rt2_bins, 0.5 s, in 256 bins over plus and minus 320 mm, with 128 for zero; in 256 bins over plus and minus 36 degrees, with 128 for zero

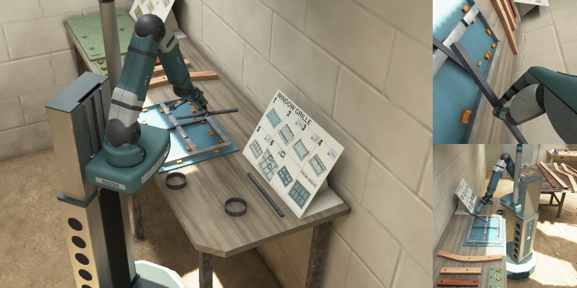R 145 493 103, 43 20 -88, -40 92 1, 0, tips 16 36 124, 16 58 126, 6 44 68. Base. Camera 942 -1329 1431, -31 74 -60, 92 38 0

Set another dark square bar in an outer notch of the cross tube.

0 128 128 128 128 129 128 255 128 128 128 128 128 128 128 128 128 128 128 169
